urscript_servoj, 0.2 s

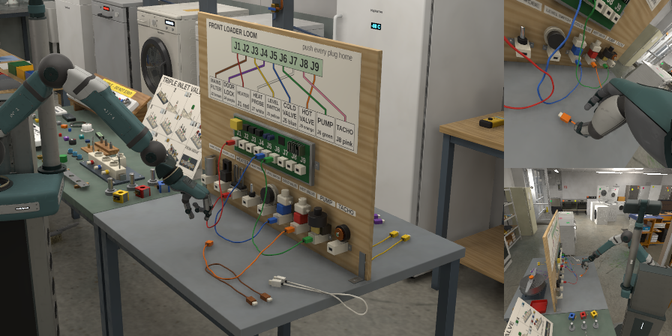R joints -77 38 100 4 17, 177 614 107, -16 8 -98, 44 90 0, 18, tips 15 24 124, 15 70 125, 6 44 74. Torso joints 668. Base. Camera 2286 464 995, -93 14 -33, 15 99 -1
servoj([-1.3445, 0.6596, 1.7503, 0.0628, 0.2908])
rq_move(207)
set_thumb([0.015, 0.024, 0.124])
set_index([0.015, 0.070, 0.125])
set_middle([0.006, 0.044, 0.074])
set_torso([0.668])
set_base([0.000, 0.000, 0.0000])

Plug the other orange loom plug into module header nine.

servoj([-1.3520, 0.7525, 1.6934, 0.0273, 0.3015])
rq_move(206)
set_thumb([0.015, 0.023, 0.125])
set_base([0.000, 0.000, 0.0001])
